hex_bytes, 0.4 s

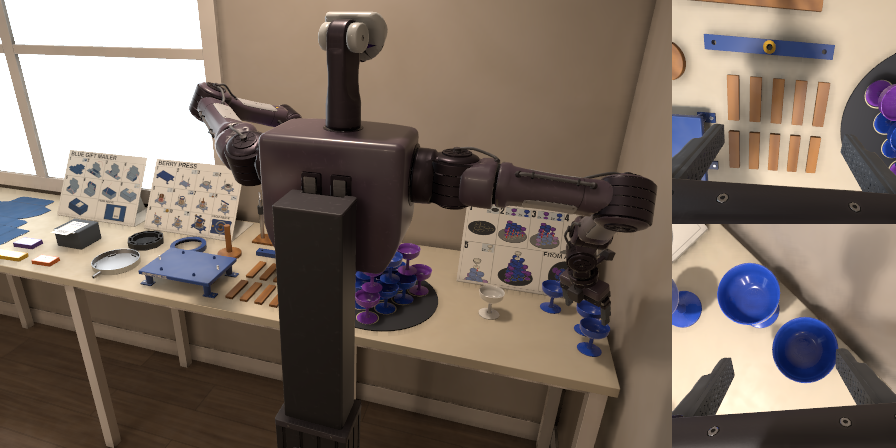R 664 757 1124, 34 91 22, 52 1 -86, 96. L -166 612 1559, 0 100 0, 94 0 -33, 110. Base. Camera 877, 0 41 91, 100 1 0

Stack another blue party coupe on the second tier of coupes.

8588DF8588008008002158018057FF800800800000800800800
